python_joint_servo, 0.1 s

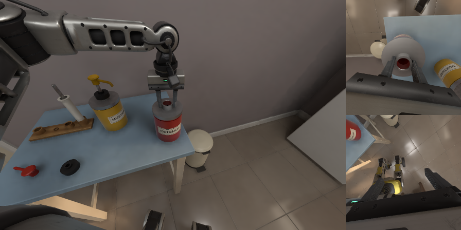R joints 141 59 -84 122 -38 114 -108, 231 -220 375, 0 0 -100, 6 -100 0, 110. L joints 109 30 -103 97 -74 85 78, 449 108 174, 0 0 -100, -25 97 0, 42. Torso joints 386. Base. Camera 120 17 443, 70 15 -70, 21 -98 0
right.servo_j([2.454, 1.027, -1.471, 2.126, -0.664, 1.984, -1.877])
right.gripper.move(0.110)
left.servo_j([1.899, 0.532, -1.798, 1.687, -1.299, 1.487, 1.359])
left.gripper.move(0.042)
torso.move(0.386)
base.move(0.000, 0.000, 0.000)

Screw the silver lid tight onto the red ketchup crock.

right.servo_j([2.454, 1.026, -1.472, 2.125, -0.665, 1.984, -1.878])
left.servo_j([1.862, 0.539, -1.755, 1.690, -1.330, 1.512, 0.893])
left.gripper.move(0.028)
